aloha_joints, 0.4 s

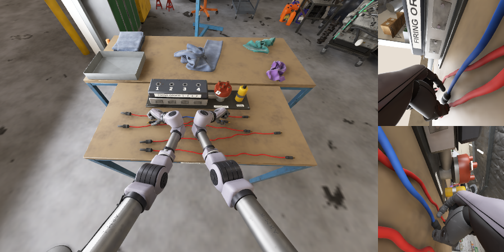R joints 49 -16 21 -78 -69 50, 677 -232 19, -15 -70 -70, 92 -36 16, 16, tips 15 25 124, 22 68 126, 5 43 75, -11 40 66, -27 37 60. L joints 46 -15 25 -77 -70 48, 671 237 19, -15 69 -70, -92 -36 -16, 15, tips 14 -26 124, 22 -68 126, 5 -43 74, -11 -40 66, -27 -37 59. Torso joints 399. Base. Head 0 59. Camera 228 0 697, 51 0 -86, 0 -100 0
[0.807, -0.270, 0.442, -1.349, -1.215, 0.833, 0.16, 0.014, -0.026, 0.124, 0.022, -0.068, 0.126, 0.005, -0.043, 0.074, -0.011, -0.040, 0.066, -0.027, -0.037, 0.059, 0.851, -0.272, 0.359, -1.355, -1.206, 0.875, 0.16, 0.015, 0.025, 0.124, 0.022, 0.068, 0.126, 0.005, 0.043, 0.075, -0.011, 0.040, 0.066, -0.027, 0.037, 0.060, 0.399, 0.000, 0.000, 0.000, -0.001, 1.031]

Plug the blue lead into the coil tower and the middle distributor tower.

[0.806, -0.268, 0.426, -1.351, -1.207, 0.850, 0.16, 0.017, -0.025, 0.125, 0.022, -0.068, 0.126, 0.005, -0.043, 0.074, -0.011, -0.040, 0.066, -0.027, -0.037, 0.060, 0.855, -0.270, 0.332, -1.360, -1.197, 0.900, 0.16, 0.016, 0.025, 0.125, 0.022, 0.068, 0.126, 0.005, 0.043, 0.075, -0.011, 0.040, 0.067, -0.027, 0.038, 0.060, 0.399, 0.000, 0.000, 0.000, -0.001, 1.031]
